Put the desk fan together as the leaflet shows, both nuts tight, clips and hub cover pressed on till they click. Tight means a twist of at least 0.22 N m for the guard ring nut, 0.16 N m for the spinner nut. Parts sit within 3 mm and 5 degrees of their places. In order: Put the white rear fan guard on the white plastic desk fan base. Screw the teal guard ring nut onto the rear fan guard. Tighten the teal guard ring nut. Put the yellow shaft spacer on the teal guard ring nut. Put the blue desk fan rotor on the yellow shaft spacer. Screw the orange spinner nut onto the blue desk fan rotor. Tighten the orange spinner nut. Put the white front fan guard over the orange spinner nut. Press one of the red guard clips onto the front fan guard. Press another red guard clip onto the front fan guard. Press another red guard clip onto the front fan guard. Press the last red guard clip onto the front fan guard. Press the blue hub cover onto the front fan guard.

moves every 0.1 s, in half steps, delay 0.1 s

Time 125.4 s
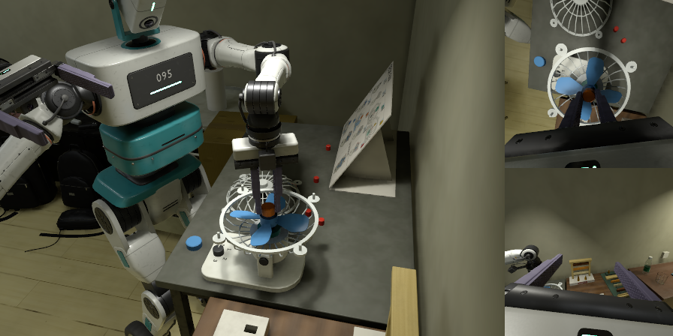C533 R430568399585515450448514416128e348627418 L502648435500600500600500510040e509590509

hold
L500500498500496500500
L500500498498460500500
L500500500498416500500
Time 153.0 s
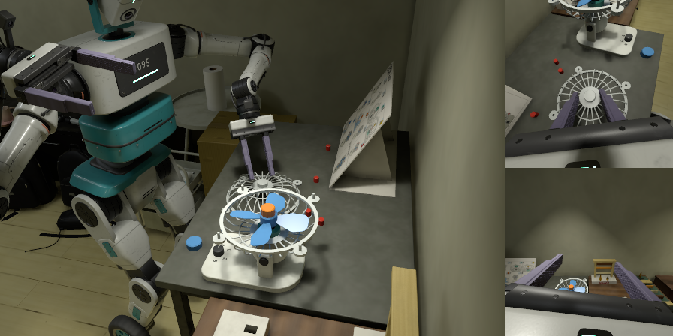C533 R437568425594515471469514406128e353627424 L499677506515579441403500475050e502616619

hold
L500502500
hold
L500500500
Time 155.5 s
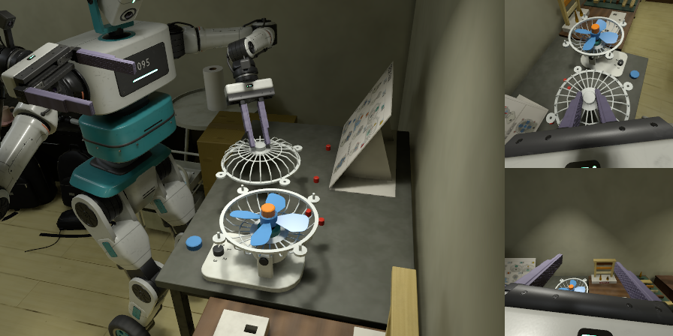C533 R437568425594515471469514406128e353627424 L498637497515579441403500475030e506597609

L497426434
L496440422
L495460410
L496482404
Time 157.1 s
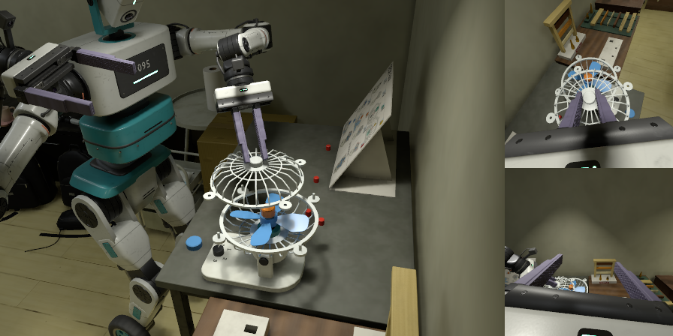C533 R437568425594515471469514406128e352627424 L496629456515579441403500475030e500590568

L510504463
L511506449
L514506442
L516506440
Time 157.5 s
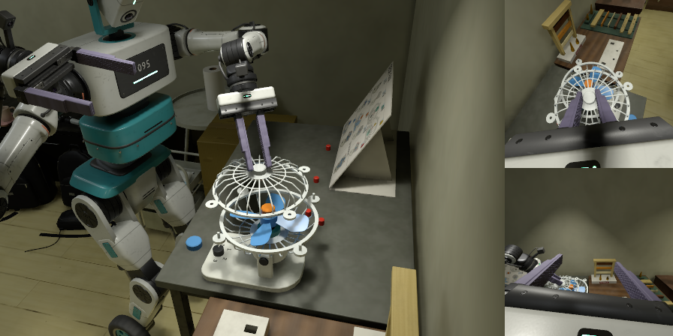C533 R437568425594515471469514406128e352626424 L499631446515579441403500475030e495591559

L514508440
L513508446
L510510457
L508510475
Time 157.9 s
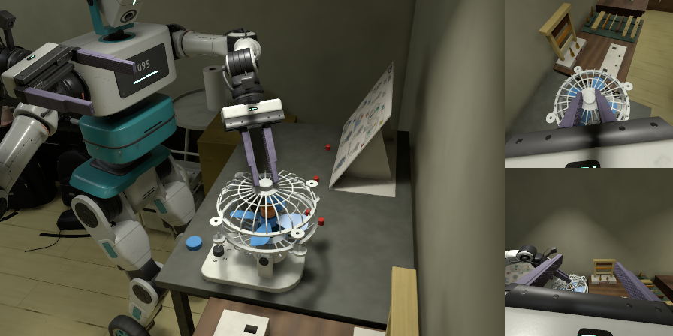C533 R437568425594515471469514406128e352626424 L502633434515579441403500475030e487592548

L503510490
L502506498
hold
hold
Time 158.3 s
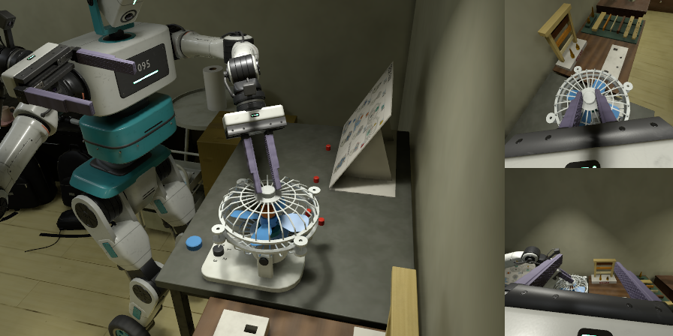C533 R437568425594515471469514406128e352626424 L502634433515579441403500475030e486593547

L498500500
L498504500500500502500
L498506500
L500508500
L500510500
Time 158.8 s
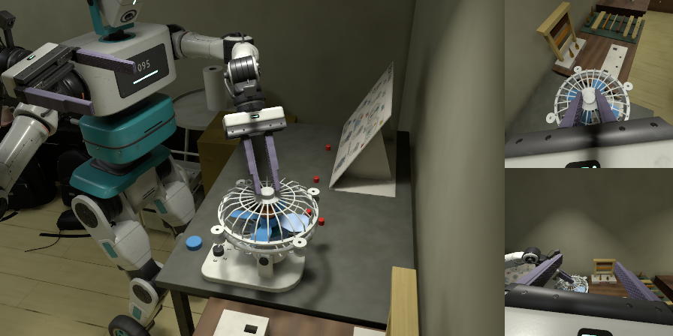C533 R437568425594515471469514406128e352627424 L502636433515579441403499475030e486593547

L500510500
L500510500
L500510500
L500510500
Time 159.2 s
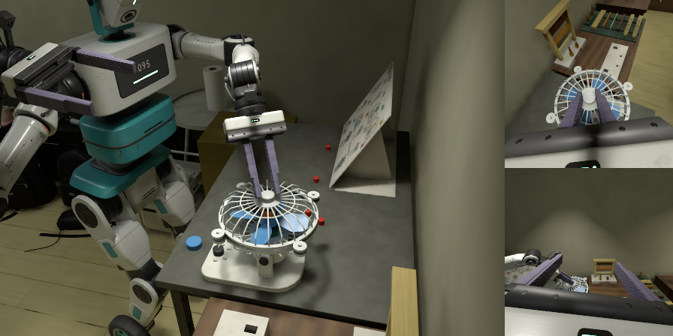C533 R437568425594515471469514406128e352627424 L502638433515579441403499475030e487595547

L500510500
L498510502
hold
hold
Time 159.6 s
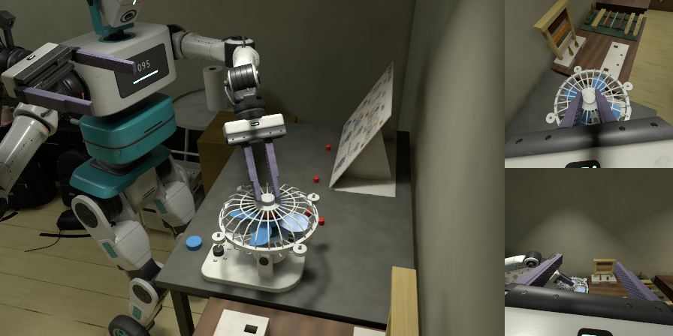C533 R437568425594515471469514406128e352626424 L502640433515579441403500475030e487595548

L500502500
hold
L500504500500500502521
hold
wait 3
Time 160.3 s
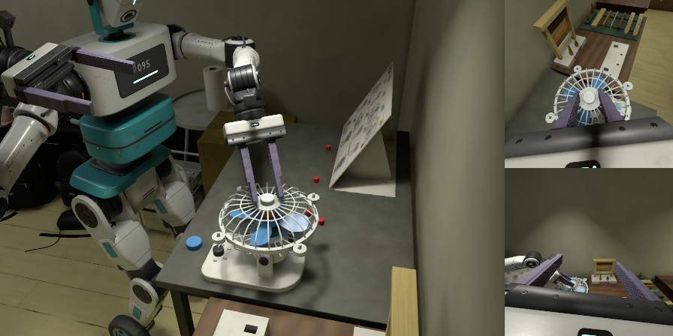C533 R437568425594515471469514406128e352627424 L502640433515579441403500475051e487596548

L500498500
hold
hold
L502474502
L509452511500496500494
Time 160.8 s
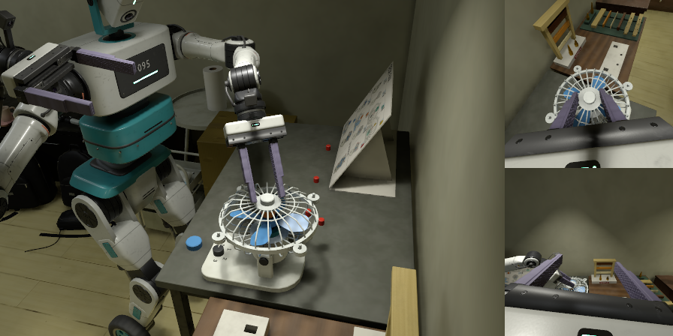C533 R437568425594515471469514406128e352627424 L502636434515579441403499475051e487595548

L528454541498486498500
L552474573496476496489
L563498588494472499500
L561518588494472499488
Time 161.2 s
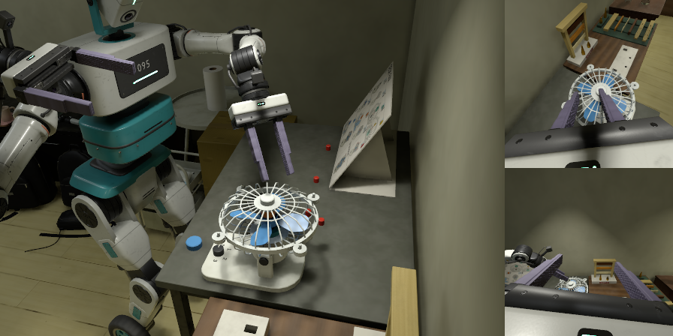C533 R437568425594515471469514406128e352627424 L513632449527577441409500458036e496591561

L557538585496472498500
L554548581498474498500
L552562575498476496500
L547574568498478496500
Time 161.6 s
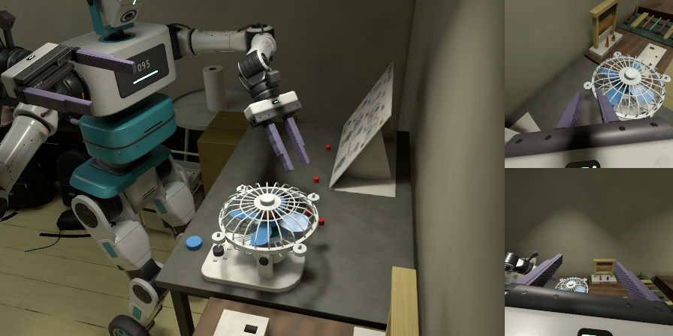C533 R437568425594515471469514406128e352627424 L524642465538574445418500443036e503596577

L540584556498482498500
L533592547500484498500
L524596536500488498500
L517596524500492500500
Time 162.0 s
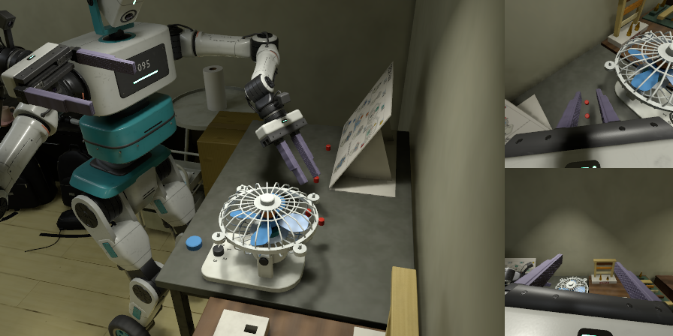C533 R437568425594515471469514406128e352627424 L531662475546573449425500433036e505607584

L510584515500496500500e497538506
L507568509
L502546504500498500500
L500528500
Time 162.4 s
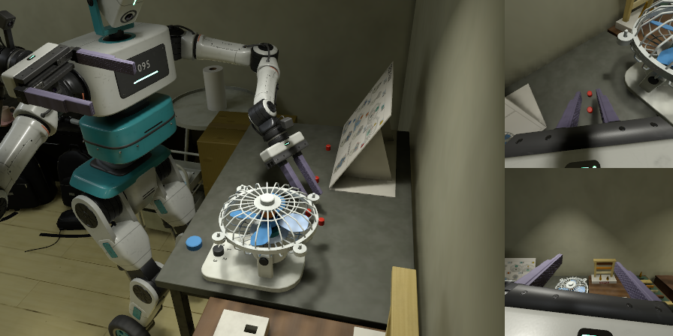C533 R437568425594515471469514406128e352626424 L532678478547573450427500432036e504614585

L500512500
hold
L500500500
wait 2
L509518491
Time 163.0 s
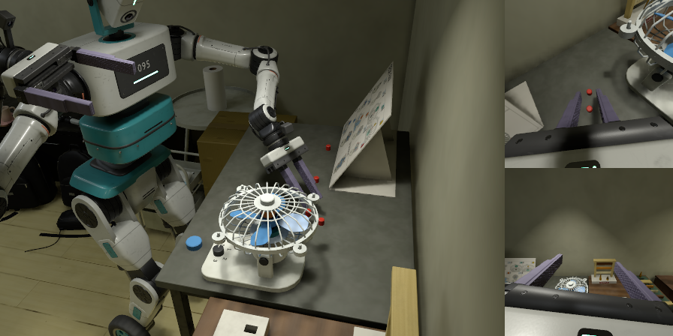C533 R437568425594515471469514406128e352626424 L533678478547573450427500432036e504615585

L520534480
L522542476
L522538478
L515530484
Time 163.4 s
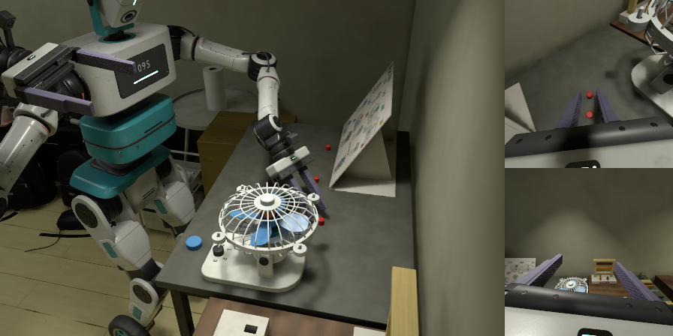C533 R437568425594515471469514406128e352626424 L537687473547573450427500432036e502619579

L509520491
L506510495
hold
hold
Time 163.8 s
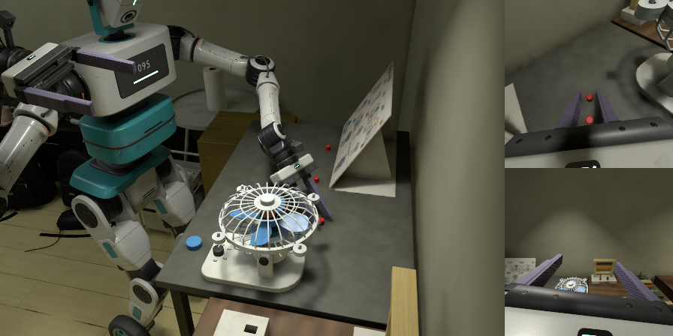C533 R437568425594515471469514406128e352626424 L538689472547573450427500432036e501621578

hold
L500498500498500500464
hold
hold
hold
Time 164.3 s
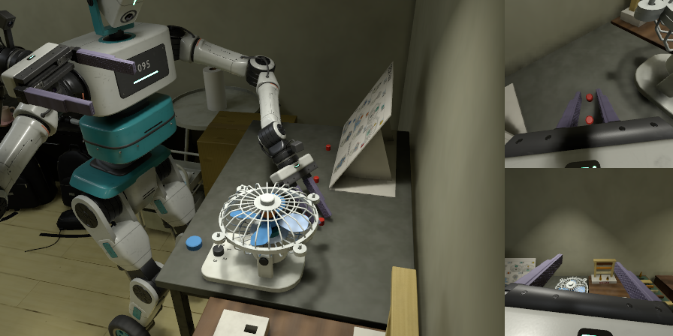C533 R437568425594515471469514406128e352626424 L538689472547573450427500432036e501621578

hold
hold
hold
hold
L498476500
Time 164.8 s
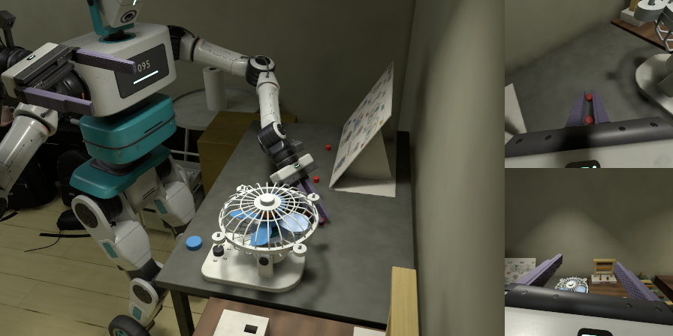C533 R437568425594515471469514406128e352626424 L538689472547573450427500432015e501621578

L498450500e511466505
L494424501500502500500
L490408499
L480402498500504500500
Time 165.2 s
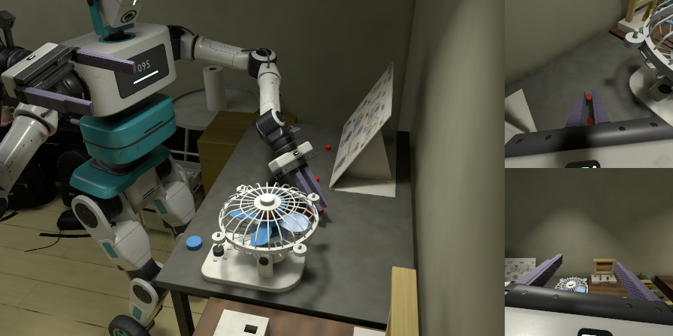C533 R437568425594515471469514406128e352626424 L537674472547572449426500432015e503612580

L469404495500506500500
L457410494500508500500
L445416491500510502500
L433428491502512500500e502456496
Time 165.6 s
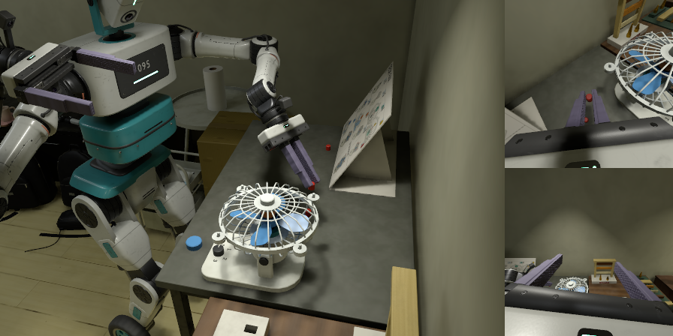C533 R437568425594515471469514406128e352627424 L528654470543572446423499437015e505603582

L421438490502514500500e499462494
L412456487500516500500e497472490
L410470487500516502500
L423484490500514500500
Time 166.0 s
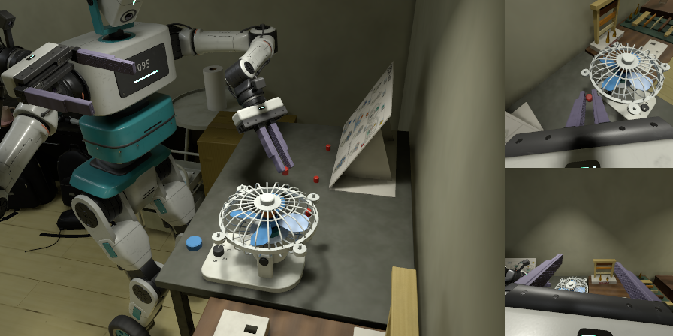C533 R437568425594515471469514406128e352627424 L507643468536572441415500447015e504596579

L437492492500512500500
L457500494500508502500
L475502494500504502500
L488502497
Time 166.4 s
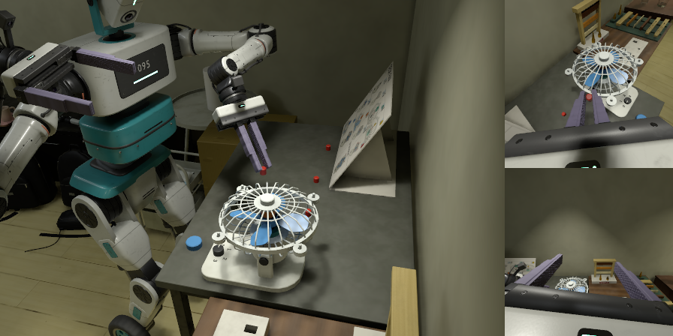C533 R437568425594515471469514406128e352626424 L499642467533573440413500451015e504596577

L496502500
hold
hold
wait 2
L481502490
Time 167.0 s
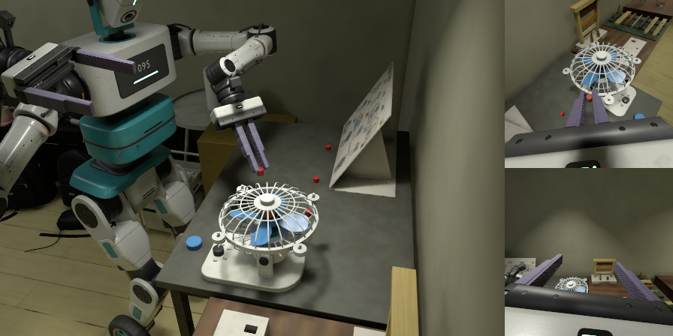C533 R437568425594515471469514406128e352626424 L499643467533573440413499451015e504596577

L462504478
L453506473500500498500
L455508474
L468508483
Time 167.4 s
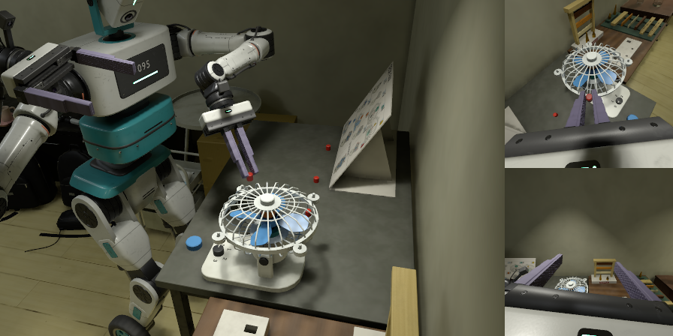C533 R437568425594515471469514406128e352626424 L490644461534572440413500451015e501597569

L483508492
L494508497
L498508498
L498510500
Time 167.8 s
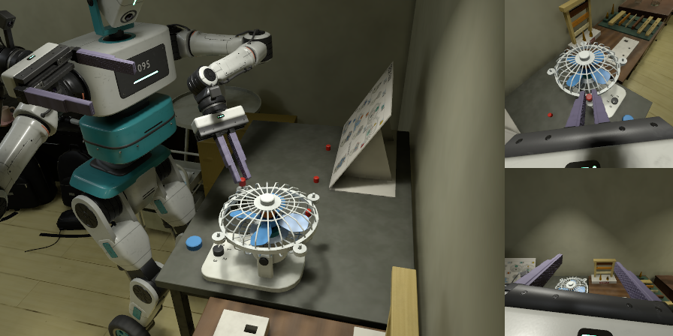C533 R437568425594515471469514406128e352626424 L488646460534572440413500451015e500598567

L500512500
L500514500
L500516500
hold
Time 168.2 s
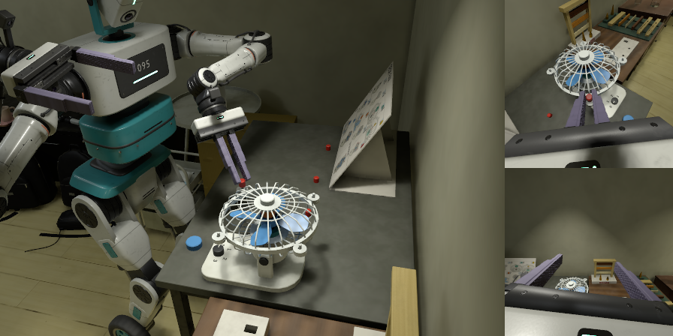C533 R437568425594515471469514406128e352627424 L487648460534572440413500451015e500599567

hold
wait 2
L500502500
L500506500
L500510500
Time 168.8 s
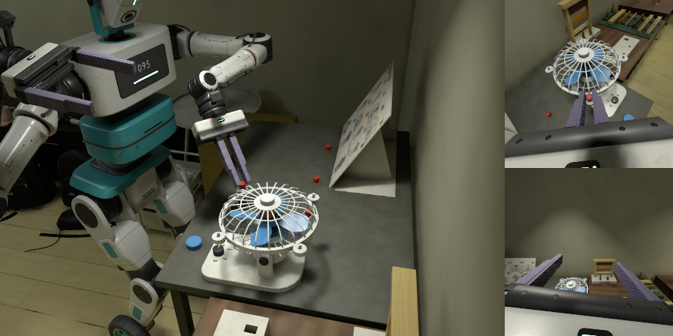C533 R437568425594515471469514406128e352626424 L487648460534572440413500451015e500599567

L500514500
L500520500
L500524500
L500528500
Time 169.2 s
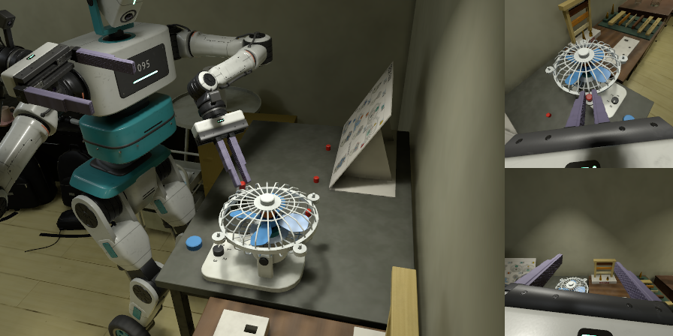C533 R437567425594515471469514406128e352626424 L487648460534571438413500451015e500600568

L500532500
L500536498
L502502498500500500500
L502502498504500504500
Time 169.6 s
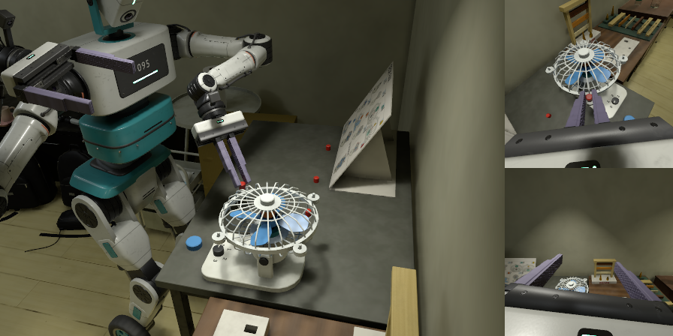C533 R437568425594515471469514406128e352627424 L487649460535570438413500451015e500601568

hold
hold
hold
hold
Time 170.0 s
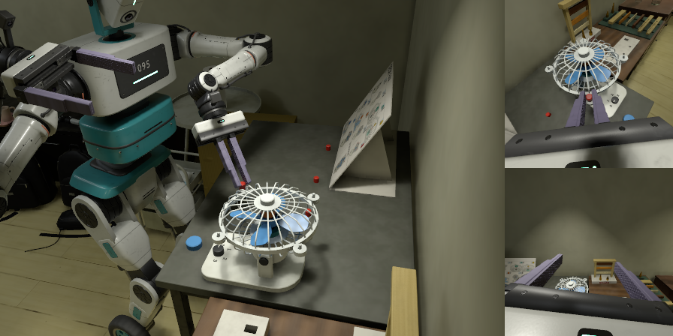C533 R437568425594515471469514406128e352626424 L487649460534572439413500451015e500600568

L500500500
hold
hold
hold
L500500500500500500520
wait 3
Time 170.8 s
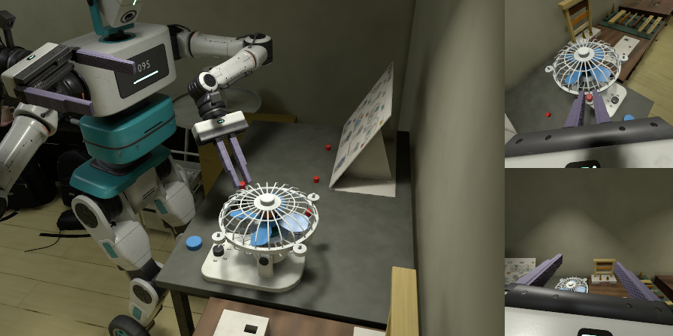C533 R437568425594515471469514406128e352626424 L487649460534572439413500451035e500600568

hold
hold
L500478498502502502500
L504456504502500502500
L525458532502496502500
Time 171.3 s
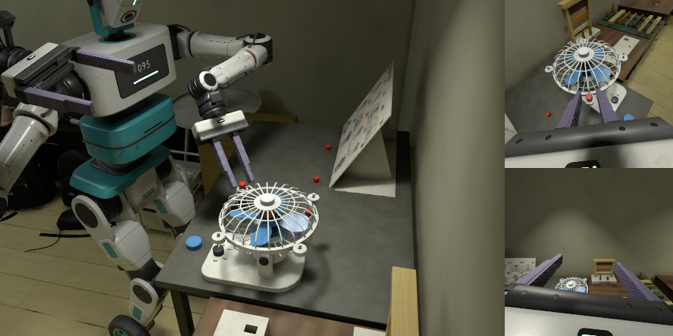C533 R437568425594515471469514406128e352626424 L488645460533572440412500452035e500597568

L546474562502494502500
L560492576502492502500
L560508580502492500500
L560518580502492502500e516504583
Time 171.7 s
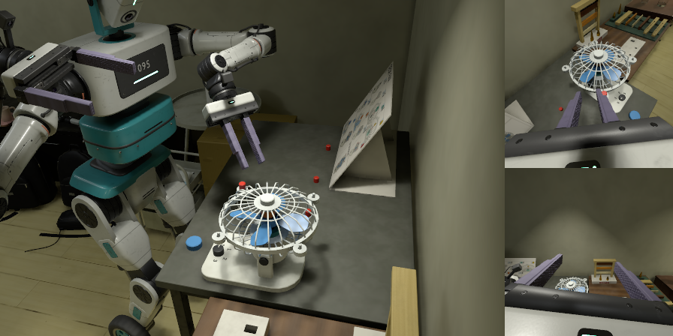C533 R437568425594515471469514406128e352627424 L499641476536574443415500447035e505597583

L560524580502492502500
L560526580502492502500
L558530579504490502500
L558534577504490502500
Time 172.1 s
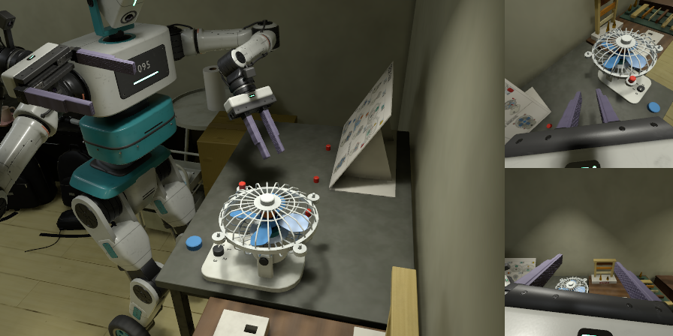C533 R437568425594515471469514406128e352626424 L511646491538575445418499442035e507599602

L556538577502492502500e492512577
L556542577502492500500e488512578
L556546575502492500500e485512568
L551552569502492502500e482520564
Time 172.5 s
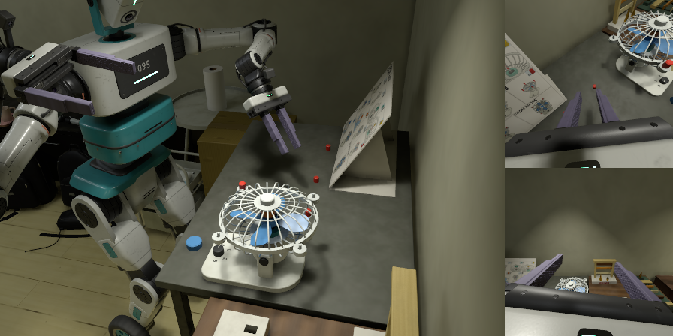C533 R437568425594515471469514406128e352627424 L525656510541576450423500437035e504602619

L549556567502492502500e481520554
L546562560502494502500
L537566551502496502500
L526562536502496500500
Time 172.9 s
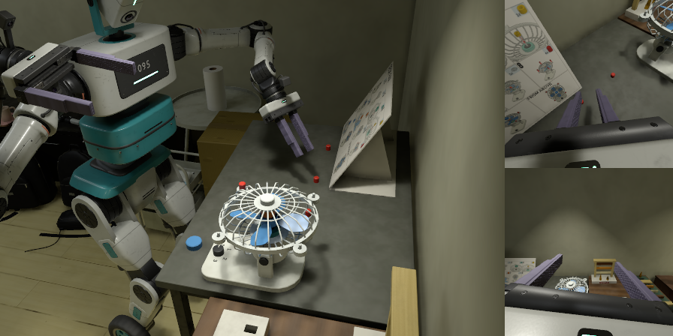C533 R437568425594515471469514406128e352626424 L533668522542577452425499433035e500607630

L514554521
L507540511
L502524504
L500510500
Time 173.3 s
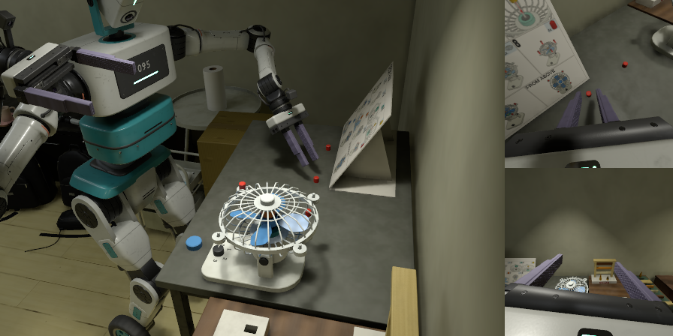C533 R437568425594515471469514406128e352626424 L536678527543577453426500432035e499611631

hold
L500500500
hold
hold
L509518493500498500500
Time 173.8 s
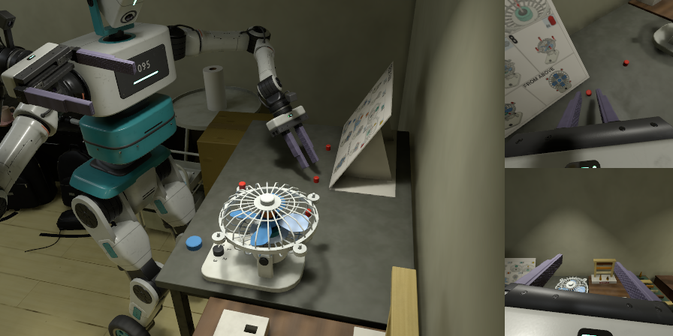C533 R437568425594515471469514406128e352626424 L536679526543577453426500432035e499611631

L519534486
L518542482
L516538482e507512473
L513528487
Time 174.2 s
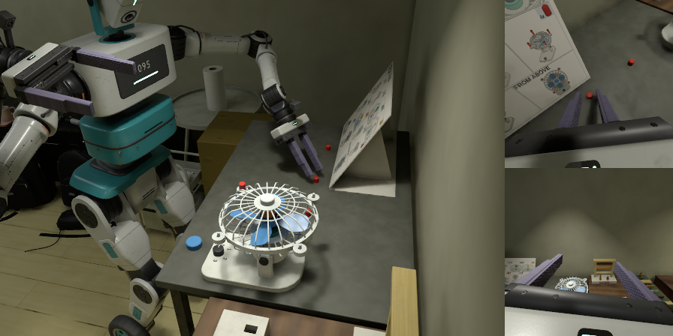C533 R437568425594515471469514406128e352626424 L540687523543578454427500432035e501614626

L509516491
L504510498
L502502500500498500500
hold
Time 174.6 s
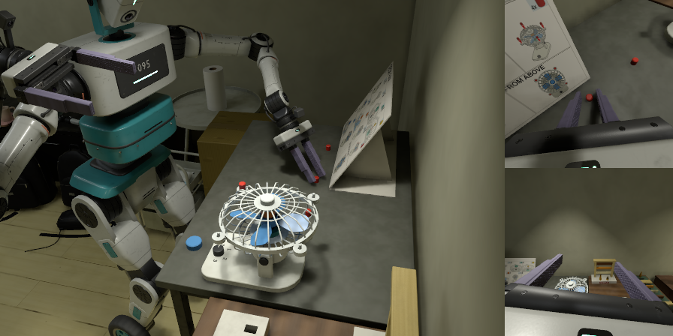C533 R437568425594515471469514406128e352627424 L541689522543577454427500431035e501615624

hold
L498500500500502500464
hold
hold
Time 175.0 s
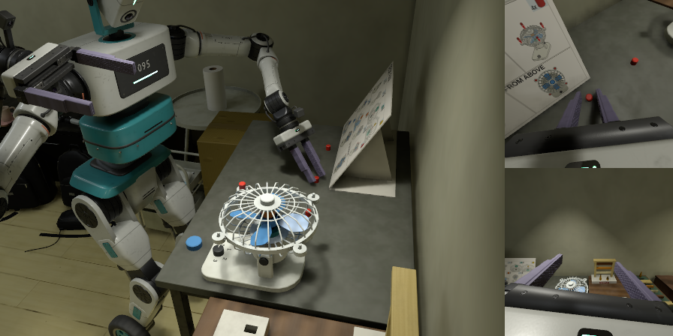C533 R437568425594515471469514406128e352626424 L541689522543577454427500432035e501615624

hold
hold
hold
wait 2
L500478500
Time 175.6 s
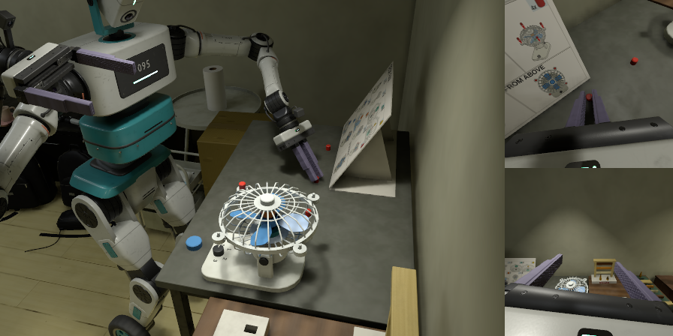C533 R437568425594515471469514406128e352626424 L541689522543577454427500432016e501615624

L500454500
L500432500
L498422500
L500428500
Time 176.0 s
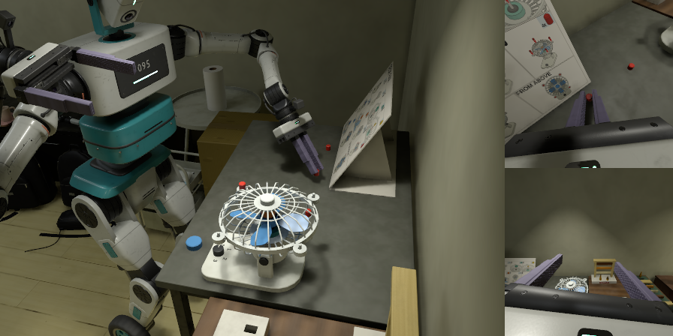C533 R437568425594515471469514406128e352626424 L541678522543577453427500432016e501610626

L500444500e502470504
L500462498
L500478500
L500490500
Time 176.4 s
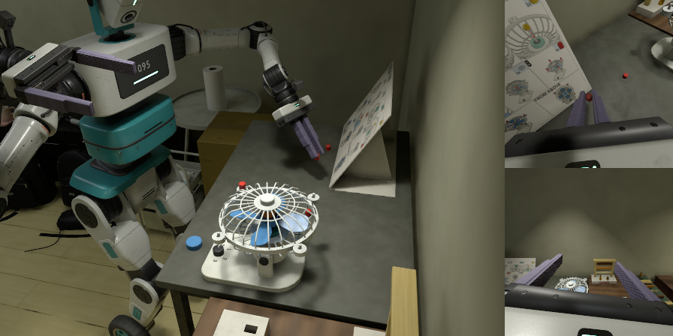C533 R437568425594515471469514406128e352626424 L541667522543577454427500432016e502606627

hold
hold
hold
B503500495
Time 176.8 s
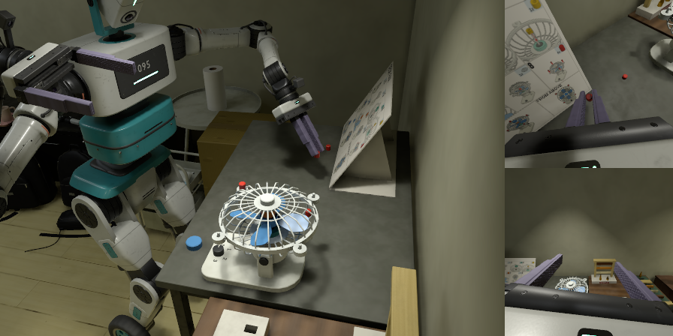C533 R437568425594515471469514406128e352626424 L541666522543577454427500432016e502605627

B511500481
R500502498 B522499463
L502502496 B531499449
L501502494 B535498443
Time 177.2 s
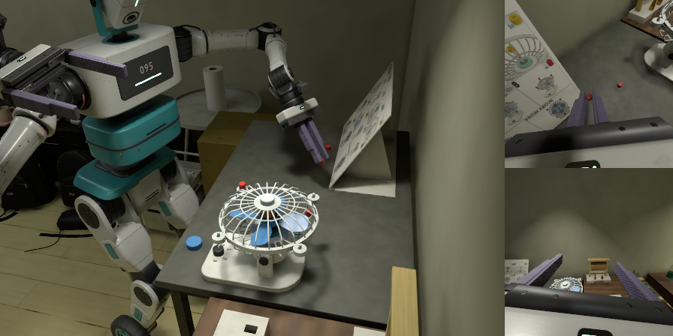C533 R431568416591515462460514410128e347627424 L544666503538577450420500440016e515605611

R500500498 B532498447
B525499459
L498498502 B514500476
R500498504
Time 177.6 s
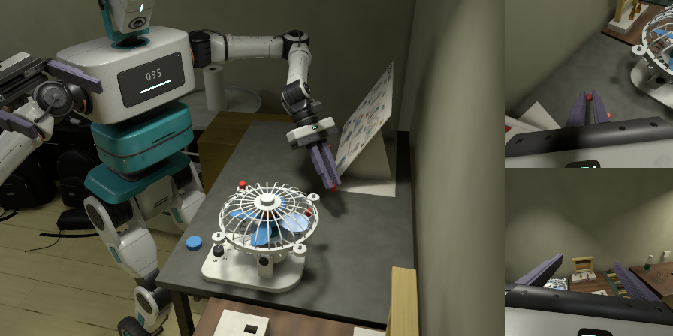C533 R423568405586515450449514415128e340627424 L546667476531578446413500450016e531605587

R500498504 L501498506
hold
R502500500 L500500500
hold
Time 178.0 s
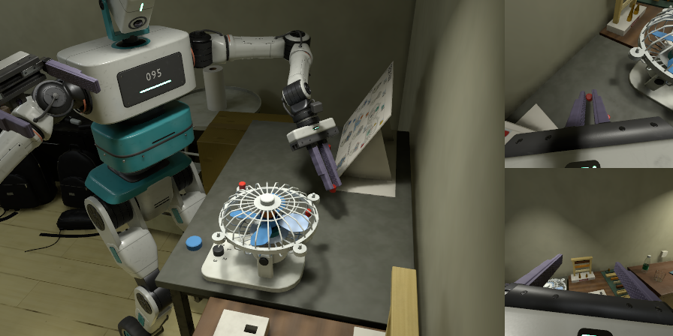C533 R423568406586515450449514415128e340626424 L546666477532577445413500450016e531605589

hold
hold
L512494481
L526488457
L534480434
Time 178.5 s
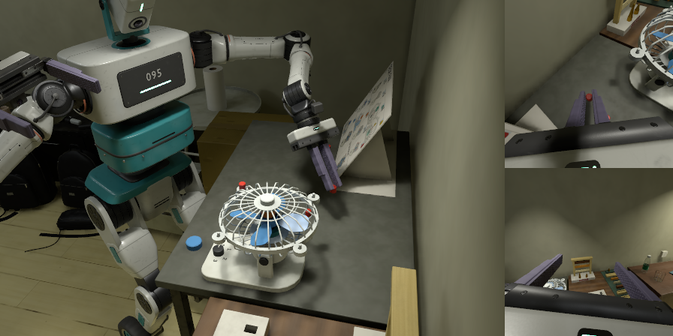C533 R423568406586515450449514415128e340626424 L548666474532577445413500450016e531605584

L536476418
L529472409
L521468405
L507466405e485484409
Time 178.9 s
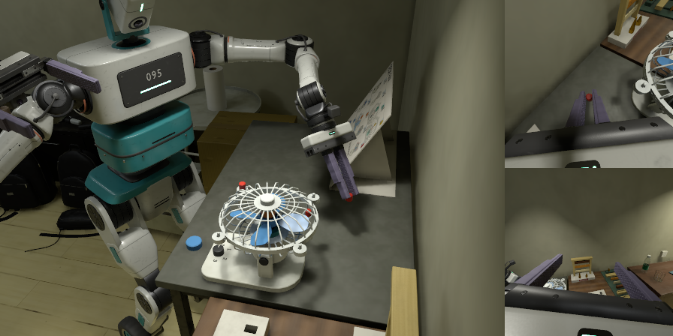C533 R423568406585515450448514415128e340626424 L555659454531578445413500450016e531604565

L495466406e479480408
L481466407
L467466411500502500500
L453464416
